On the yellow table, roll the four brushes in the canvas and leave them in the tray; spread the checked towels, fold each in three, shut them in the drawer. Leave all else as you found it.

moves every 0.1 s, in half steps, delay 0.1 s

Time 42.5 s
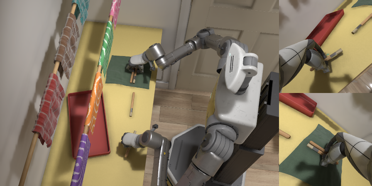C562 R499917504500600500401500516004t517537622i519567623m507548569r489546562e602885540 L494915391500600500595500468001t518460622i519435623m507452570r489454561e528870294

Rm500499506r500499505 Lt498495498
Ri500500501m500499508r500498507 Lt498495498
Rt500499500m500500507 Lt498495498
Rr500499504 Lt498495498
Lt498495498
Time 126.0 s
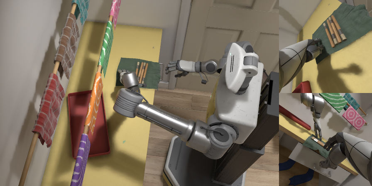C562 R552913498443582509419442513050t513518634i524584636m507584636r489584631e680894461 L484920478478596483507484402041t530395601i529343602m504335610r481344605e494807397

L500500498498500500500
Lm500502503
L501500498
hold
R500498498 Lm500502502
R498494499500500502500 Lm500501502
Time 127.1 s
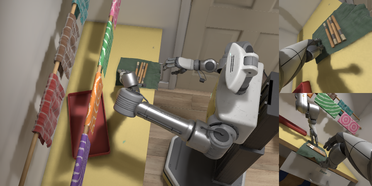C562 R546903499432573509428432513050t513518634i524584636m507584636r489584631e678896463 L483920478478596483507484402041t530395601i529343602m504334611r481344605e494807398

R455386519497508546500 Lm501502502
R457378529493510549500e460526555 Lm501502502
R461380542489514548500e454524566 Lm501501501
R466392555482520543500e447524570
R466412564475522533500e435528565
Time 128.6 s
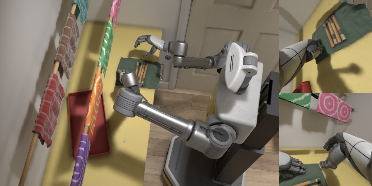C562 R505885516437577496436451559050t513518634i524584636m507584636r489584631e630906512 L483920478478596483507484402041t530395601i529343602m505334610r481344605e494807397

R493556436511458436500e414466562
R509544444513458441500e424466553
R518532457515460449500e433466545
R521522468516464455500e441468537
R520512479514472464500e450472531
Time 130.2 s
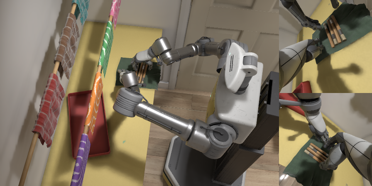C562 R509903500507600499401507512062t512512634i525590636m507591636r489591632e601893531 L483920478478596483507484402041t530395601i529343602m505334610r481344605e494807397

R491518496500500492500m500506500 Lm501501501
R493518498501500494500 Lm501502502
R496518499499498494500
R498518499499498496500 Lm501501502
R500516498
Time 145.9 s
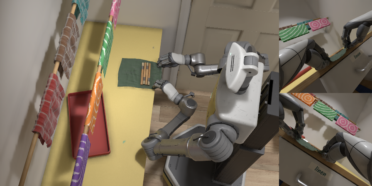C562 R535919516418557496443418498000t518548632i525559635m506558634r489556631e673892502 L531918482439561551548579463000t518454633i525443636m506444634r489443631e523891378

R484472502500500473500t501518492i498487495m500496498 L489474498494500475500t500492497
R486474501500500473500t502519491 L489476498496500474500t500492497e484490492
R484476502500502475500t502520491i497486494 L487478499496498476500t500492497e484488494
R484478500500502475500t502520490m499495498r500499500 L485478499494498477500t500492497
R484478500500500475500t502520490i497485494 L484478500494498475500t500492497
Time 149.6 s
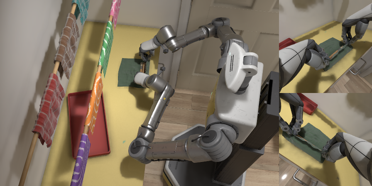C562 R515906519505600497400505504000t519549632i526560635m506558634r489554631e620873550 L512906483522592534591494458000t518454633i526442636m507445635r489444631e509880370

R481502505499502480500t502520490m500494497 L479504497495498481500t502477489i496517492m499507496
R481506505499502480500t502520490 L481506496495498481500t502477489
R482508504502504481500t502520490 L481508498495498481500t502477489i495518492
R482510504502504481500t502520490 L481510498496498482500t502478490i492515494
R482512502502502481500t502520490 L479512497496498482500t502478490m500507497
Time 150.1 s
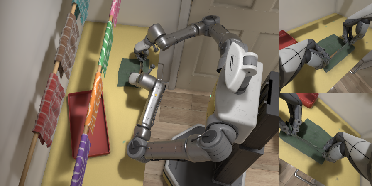C562 R511908520523597496403523507000t519549632i526560635m506558634r489554631e606871551 L508908484537587531589477460000t518452632i527443636m506445634r489445630e507877370

R480514503500502482500t502520490 L481516496496498482500t502478490i495519492
R484512504500502484500t502520490 L485514495496498484500t502479490i498522491
R488510503501502487500t502520490 L489510496497500488500t502479490
R496506501502502493500t502520490 L493504496498500492500t502478490
R500500502t502520490 Lt502479490
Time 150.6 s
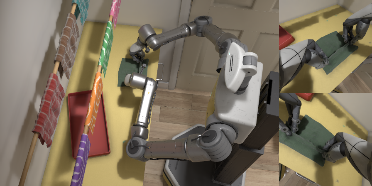C562 R507911520536593495407537508000t519549632i526560635m506558634r489554631e595870550 L504911484548582529585464462000t518451632i519439637m506446635r489445630e506876371

Rt502520490 Lt502478490
Rt502520490 Lt502478490
Rt502520490 Lt502478490
Rt502520490 Lt502478489i502524491m500507496
R499500502500500498500t502520490 L499500494t502478489
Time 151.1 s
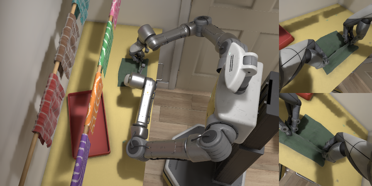C562 R507911520537593495408537509000t519549632i526560635m506558634r489554631e594870550 L504911484549582529585463462000t518451633i519438637m506445635r489445630e506876371

R497500503499500496500t502520490 L495500495500500498500t502478489
R492502502501500494500t502520490 L491502496499500494500t502479489m499508496
R488502503500500492500t502520490 L489504496498500492500t502479490i492519492
R488504503500500490500t502520490 L487504497498500490500t502479490
R490504502500500490500t502520490 L487504497498500490500t502479490
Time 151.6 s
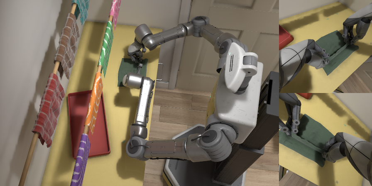C562 R505912521542591494410542508000t519549632i526560635m506558634r489554631e591870549 L502912484553580529583459462000t519450632i531443637m507445635r489445630e506876371

R491506504500500492500t502520490 L487504497498500492500t502479490
R491508504500500492500t502520490 L489506496498500492500t502478489m499509495
R493508504500500492500t502520490 L491506496498500492500t502478489
R495506503501500494500t502520490 L492506494499500494500t502478489
Rt502520490 Lt502478489
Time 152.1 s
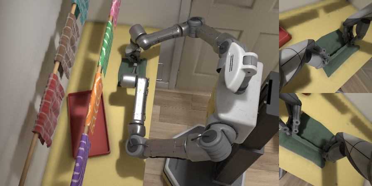C562 R503914521549587493413549508000t519549632i526560635m506558634r489554631e585869547 L499913485559576528579452463000t519450632i531443637m506445635r489445630e505875373

Rt502520490 L499500494t502478489i490519492
Rt502520490 L499500494500500500500t502478489
Rt502520490 Lt502478490m500509496
Rt502520490 Lt502479490
Rt502520490 Lt502479489
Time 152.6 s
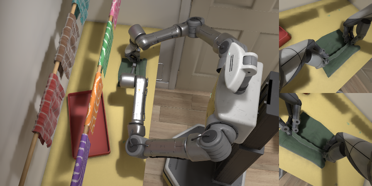C562 R502914521549587493414550508000t519549632i526560635m506558634r489554631e584869547 L499914485560575528579451463000t519449632i528441637m507444635r489445630e505875373

Rt502520490 Lt502479489
Rt502520490 Lt502479489
Rt502520490 Lt502479489i493521491
Rt502520490 Lt502479489
Rt502520490 Lt502479489
Rt502520490 Lt502478489i499525490
Rt502520490 Lt502478489
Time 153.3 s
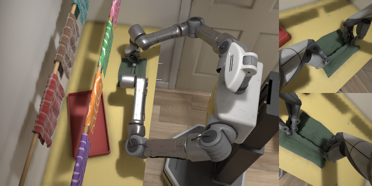C562 R502914521549587493414550508000t519549632i526560635m506558634r489554631e584869547 L499914485560575528579451463000t519450632i519439637m507446636r489445630e505875373

Rt501518492i497485494m500495498r500501500 L501498494500500502500t502480491i500524491m499507496r500499500
R502498500501500504500t500506497i498494497m500501499r500506501 L501496494501500504500t500492496i496511496m499500498r500494501
R502496500501500506500t498490501i499505499m500509500r500512500 L501496494499500506500t498510501i497496499m499489500r500489501
R502494501502500508500t497482502i499511500m500512501r500510500 L501494494500500508500t497519502i499489499m500487500r500490501
R502494501502500508500t496480503i499511501m500511502r500511500 L501494496500500508500t496522503i499486499m500485500r500489501
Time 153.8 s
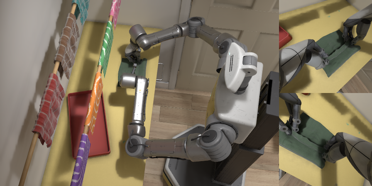C562 R502913521547588494412548508001t518545632i525562634m506563634r489562631e585869547 L499913484557577528580453463000t518453632i525439637m506440635r489438631e505875372

R501494498502500508500t498488502i500507501m500505501r500507500 L501494498502500508500t498514501i500490499m500492500
R501494498502500508500 L500494498502500508500t499504500i500498499
R501494498502500508500t500501500 L501494498501500506500
R501494498501500506500t500501500 L501494498501500506500
Lt500499500
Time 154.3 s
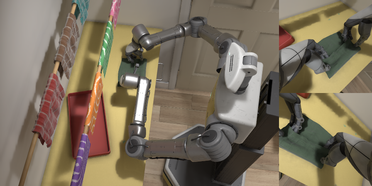C562 R502913522541591495409541508024t515530634i525571635m506571635r489571631e588870548 L498912484552580529583459463025t515470634i525429635m506429635r489429631e505875372

L501498498
hold
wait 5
R498498499499500506500 L500498498501500506500
R496500499501500512500 L498498499500500510500e496494499
R494502499502500518500 L494500499502500516500
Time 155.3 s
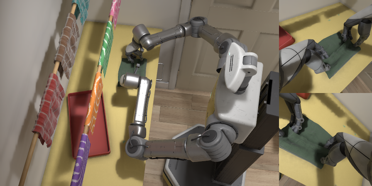C562 R502912522539592495409540508024t515531634i525571635m506571635r489571631e589870548 L498912484550581529584461462024t515469634i525429635m506429635r489429631e506875371

R490502500503500520500 L488500501503500522500
R487502499503500522500 L487502499504500524500
R487500499504500524500 L487500499503500522500
R485502499503500520500 L485502499503500520500
R484500500502500516500 L484500502502500516500
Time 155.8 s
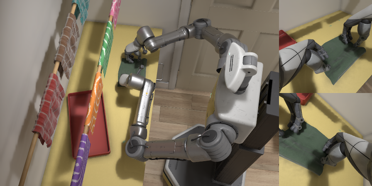C562 R498914522522597497403522509024t515531634i525571635m506571635r489571631e595873547 L495913485535588531590477462024t515469634i525429635m506429635r489429631e506875370

R485500499501500514500 L486500501503500514500
R488498501503500514500 L488498501503500512500
R492492500502500510500 L491494498502500510500
R496486499501500506500 L493486498502500508500
R497478497501500504500 L497478495
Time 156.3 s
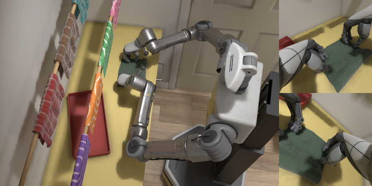C562 R494914523510599499401510509024t515531635i525571635m506571635r489571631e597876546 L490913485525591532592489461024t515469634i525429635m506429635r489429631e506876370

R497470497501500504500 L497470495501500504500
R500468498501500504500 L499470494
R502474500 L501476496500500502500
R501484498 L501486498
hold
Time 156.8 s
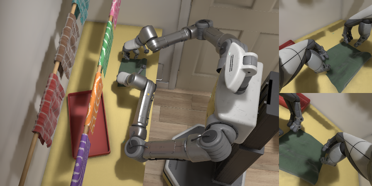C562 R493908523507600500401507509024t515531634i525571635m506571635r489571631e597874547 L489907485522592533592492461024t515469634i525429635m506429635r489429631e504874370

hold
L501498498
Rt500499500i500501500m500501500r500501500 L503496495500500502500
Rt499495500i500505500m500505500r500505500 L502494489499504506500e492490492
Rt499492500i500508500m500508500r500508500 L500494482498510511500
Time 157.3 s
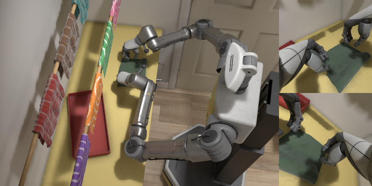C562 R493907523507600499401507509025t515530635i525571635m506571635r489572631e597874547 L489906484521592533592493461024t515469634i525429635m506429635r489429631e504874370

Rt498490500i500510500m500510500r500510500 L499492471498518517500
R501498498500500502500t498489499i500511500m500511500r500511500 L499490461499522521500
R505494497t498489499i500511500m500511500r500511500 L498490459500524525500
R509490494501500504500t498489500i500511500m500511500r500511500 L499492461498524525500
R512486489501500504500t498489500i500511500m500511500r500511500 L500496465498524525500
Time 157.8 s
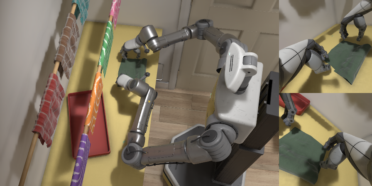C562 R493906522506600500401506509056t513515634i525587636m506587635r489588631e597874547 L488905476509595529584508446024t515469634i525429635m506429635r489429631e501871360

R515488484501500506500t498489500i500511500m500511500r500511500 L501498469501524522500
R516490482501500506500t499492500i500508500m500508500r500508500 L501500469507524521500
R516494480499500506500m500505500 L501500469513524520500
R517496477499500504500 L501502469517524519500e512510438
R519498475501498504500 L501504469517524519500e516512439
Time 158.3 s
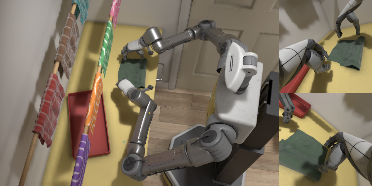C562 R496904519501600500400501509082t511502634i525600636m506600635r489601632e601876547 L488905469496594533567527431024t515469634i525429635m506429635r489429631e501871347

R517500475501498506500 L501506471517524519500e521514442
R517498475 L502508473519524518500e526518446
R520500473501500504500 L502510473518522516500e529522450
R519498469501500506500 L504510474516522517500e532524455
R519498469501500506500 L505510476517524519500
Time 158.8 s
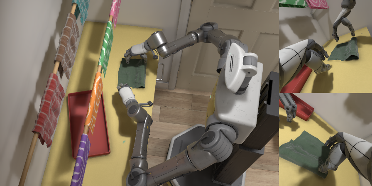C562 R501905512497600501400497509082t511502634i525601636m506601635r489601632e605879546 L488906463490587548545547424024t515469634i525429635m506429635r489429631e507875332

R521498466499498504500 L503514477517524519500
R520500464499498504500 L503516479517524519500
R520500464501500504500 L504516483517524519500
R517498469501500504500 L505514486514520515500
R513498476 L504512491511514510500
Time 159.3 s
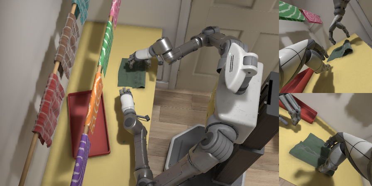C562 R506904504492600501401492508082t511502634i525601636m506601635r489601632e609883542 L488910458487577562519564425024t515469634i525429635m506429635r489429631e517882324

R507498488500498502500 L503506495
L501500498502502501500
hold
hold
R503504497500500498500i500499500m500498500r500499500
R505510497499500496500t501503500i500496500m500495500r500496500
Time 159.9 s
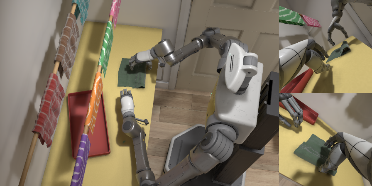C562 R507905502491600501401491507082t511502634i525601636m506601635r489601632e609885541 L489911457488574566514567427024t515469634i525429635m506429635r489429631e520885323

R509518496499500494500t501507500i500492500m500492500r500492500
R509522496501500494500t502510500i500490500m500490500r500490500
R509524496500500492500t501509500i500496500m500495500r500496500
R507522496500500492500t500503500i500496500m500496500r500496500
R503518497t500499500i500500499m500499500
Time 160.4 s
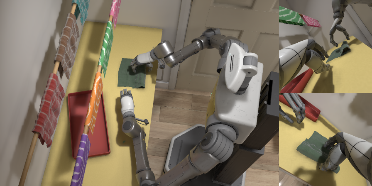C562 R508910501496600501400496507063t512511634i525591636m506591635r489591632e610885540 L489911457488574566514567427024t515469634i525429635m506429635r489429631e520885323

R501516498499500496500t500505500i500495500m500497500
R501516498t500500499i500499500m500499500
R502514500t500502500i500498500m500499500
R502512500t500499500i500501500
R502512500
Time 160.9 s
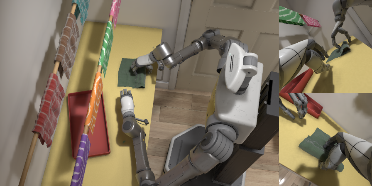C562 R509914501500600500400500507059t512513634i525588635m506588635r489589632e610886539 L489911457488574566514567427024t515469634i525429635m506429635r489429631e520885323

R501510498
R501506498
hold
hold
hold
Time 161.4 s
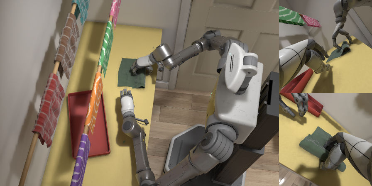C562 R509917501500600500400500507059t512513634i525589635m506588635r489589632e611887539 L489911457488574566514567427024t515469634i525429635m506429635r489429631e520885323

Rt501503500i500496500m500496500r500497500
Rt501505500i500495500m500495500r500495500
Ri500495500m500495500r500495500
Rt501504500i500495500m500495500r500495500
Rt501504500i500495500m500495500r500495500
Rt501504500i500495500m500495500r500495500
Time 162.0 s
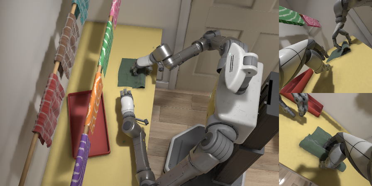C562 R509917501500600500400500507047t513518634i525582635m506582636r489583632e611887539 L489911457488574566514567427024t515469634i525429635m506429635r489429631e520885323

Rt501504500i500495500m500495500r500494500
Rt501504500i500495500m500495500r500494500
Rt501504500i500495500m500494500r500494500
Rt501505500i500494500m500494500r500494500
Rt500502500i500494500m500493499r500494500
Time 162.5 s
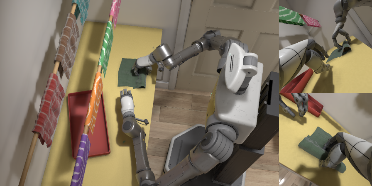C562 R509917501500600500400500507039t514521634i525576636m506576636r489574632e611887539 L489911457488574566514567427024t515469634i525429635m506429635r489429631e520885323

Rt500502500i500493500m500498499r500494500
Ri500492499r500494500
Ri499491499r500494499
Rt501506499i499495499m500499500r500496499
Rt501512498i499494498m500498499
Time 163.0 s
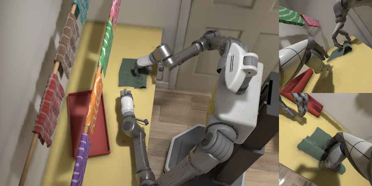C562 R509916501499600500400499507040t513516635i525571637m506574635r489568632e611887539 L489911457488574566514567427024t515469634i525429635m506429635r489429631e520885323

Rt502515498i499493498m500497499
Rt501513498
Rt501512499r500498499
Rt501512499
Rt501511499r500499500
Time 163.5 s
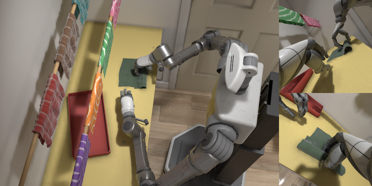C562 R509916501499600500400499507036t513519634i525572636m506572635r489568631e611887539 L489911457488574566514567427024t515469634i525429635m506429635r489429631e520885323

Rt501511498m500498500
Rt501511498i499492498
Rt501511498
Rt501511499
Rt501511499
Rt501511499
Rt501512498
R502504500499500496500t501512498
R500502500500500492500t501512498
R498500499499500488500t501512498
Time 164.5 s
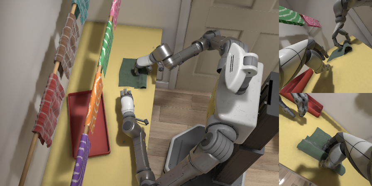C562 R509916501500600500400500507036t513519634i525572636m506572635r489568631e610887539 L489911457488574566514567427024t515469634i525429635m506429635r489429631e520885323

R496498499498500482500t501511498
R496496499499500478500t501511498
R494496499498500476500t501510499
R494496499498500476500t501509499
R494496499498500476500r500499500
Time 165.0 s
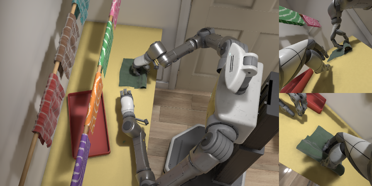C562 R508916501516599499402516507030t514524634i525569636m506571635r489567631e601884541 L489911457488574566514567427024t515469634i525429635m506429635r489429631e520885323

R494496501498500476500t500506499i500494499m500498500
R494494499499500478500t500504500m500498500
R494494499499500478500t500503500i500497500m500498500r500499500
R494494499499500478500t500504500i499497500m500498500
R494496499499500478500t500506499i499495499m500497500
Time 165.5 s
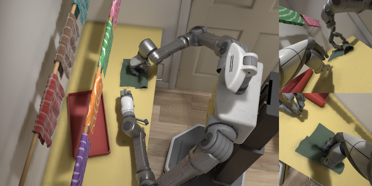C562 R507915501537593498407537507019t515531633i525564635m506568635r489566631e589880540 L489911457488574566514567427024t515469634i525429635m506429635r489429631e520885323

R494496499499500478500t500507499i499494499m500496500r500499500e455478500
R494496499499500478500t500508498i500494498m500496499e455464509
R494496499499500478500t500509498i500493498m500496499r500498499e454454513
R494496499497500478500t500510497i499493498m500496499e455452511
R494496499497500478500t500509498e454454507
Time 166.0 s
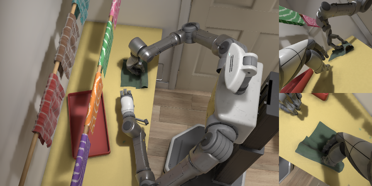C562 R506914501555583497417555506010t516535633i525560634m506564634r489565631e577873541 L489911457488574566514567427024t515469634i525429635m506429635r489429631e520885323

R494496501499500478500t500509498m500497500e456456504
R494498501499500478500t500505499i500497499e455458500
R496498501499502480500t500505499i500496500m500498500e461462499
R496496499498502484500t500505498i500496499m500498499e468470497
Rt500506499i499495499m500498500
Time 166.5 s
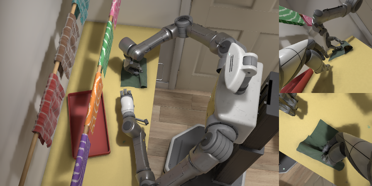C562 R505913501571570495430571505001t517541632i524555634m506560634r489564630e567861543 L489911457488574566514567427024t515469634i525429635m506429635r489429631e520885323

R500496500500500498500t500506498m500498499
R502498500t500506499m500498500
Rt500507498i499494498m500498500
Rt500507498
Rt500508498i499493498m500498500
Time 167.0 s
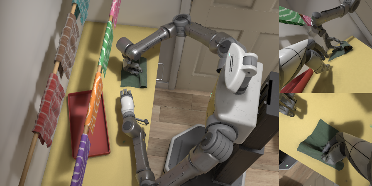C562 R505913501574567495433574505000t517541633i524555635m506557634r489564630e564859543 L489911457488574566514567427024t515469634i525429635m506429635r489429631e520885323

Rt500508498
Rt500508498
Rt500509497i499492497m500498499
Rt501510497
R502496500500500502500t500507498i499496499m500501500r500502501
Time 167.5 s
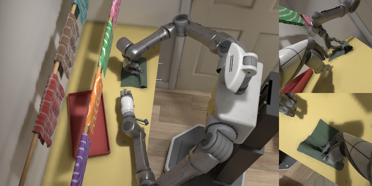C562 R505913501574568495433574505000t517541633i525554635m506556634r489564630e565859543 L489911457488574566514567427024t515469634i525429635m506429635r489429631e520885323

R502496500501500506500t499497500i500508501m500510502r500507501
R500494500500500510500t498486501i501519501m500515501r500512501
R500494500501500512500t497483501i501521500m500515501r500511500
R500494498501500514500i500517499m500513500
R501496498501500512500t499494500i499508499
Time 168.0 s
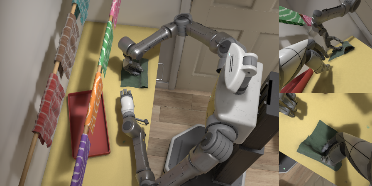C562 R504912502569572495428569505022t515531634i526569636m507569635r489574631e567859544 L489911457488574566514567427024t515469634i525429635m506429635r489429631e520885323

R501494498501500512500m500504500
R502494500501500512500
R502496500500500510500
R502498500
R502498500500500500500
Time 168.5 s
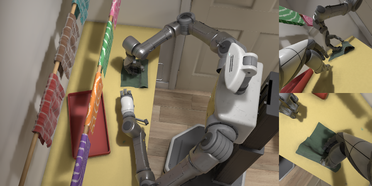C562 R504912502561579496421561506036t514525634i525577635m507577635r489577631e571860546 L489911457488574566514567427024t515469634i525429635m506429635r489429631e520885323

hold
hold
R501496498501500504500
R501490498500500510500
R502484500502500518500
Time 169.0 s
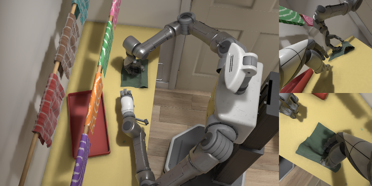C562 R504912502560580496421561506036t514525634i525577635m507577635r489577631e571860546 L489911457488574566514567427024t515469634i525429635m506429635r489429631e520885323

R500478500502500524500
R496478501503500528500
R494480499503500528500
R490482502502500526500
R489484507501500522500
